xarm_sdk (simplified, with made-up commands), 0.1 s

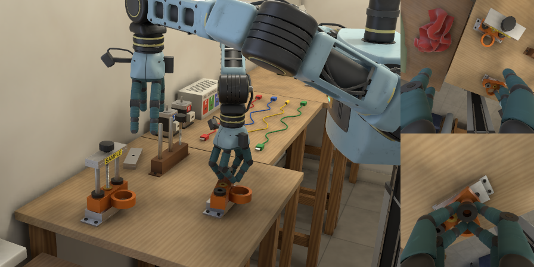R 340 -62 924, -3 2 -100, -81 -59 1, 16, tips 19 -16 130, 19 16 130, -19 7 128, -19 -7 128. L 523 112 1131, 0 0 -100, 0 -100 0, 112, tips 19 66 131, 19 -66 131, -19 -66 131, -19 66 131. Base. Camera 404 1100 1477, 1 -93 -36, -100 -3 4
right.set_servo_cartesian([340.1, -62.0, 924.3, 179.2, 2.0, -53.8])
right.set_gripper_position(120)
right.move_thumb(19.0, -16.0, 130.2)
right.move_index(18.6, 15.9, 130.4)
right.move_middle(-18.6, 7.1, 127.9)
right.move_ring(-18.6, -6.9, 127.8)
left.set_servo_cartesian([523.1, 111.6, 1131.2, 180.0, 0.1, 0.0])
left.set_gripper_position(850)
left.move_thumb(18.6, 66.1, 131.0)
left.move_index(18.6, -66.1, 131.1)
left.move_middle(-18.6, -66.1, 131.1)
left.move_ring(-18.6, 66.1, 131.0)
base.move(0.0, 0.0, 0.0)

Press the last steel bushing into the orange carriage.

right.set_servo_cartesian([340.4, -61.8, 922.6, 179.2, 2.2, -53.8])
right.set_gripper_position(8)
right.move_thumb(19.0, -14.6, 130.3)
right.move_index(18.6, 13.0, 130.0)
right.move_middle(-18.6, 10.5, 129.6)
right.move_ring(-18.6, -10.4, 129.5)
left.set_servo_cartesian([523.6, 111.7, 1130.9, 180.0, 0.2, 0.0])
base.move(-0.1, 0.0, 0.0)
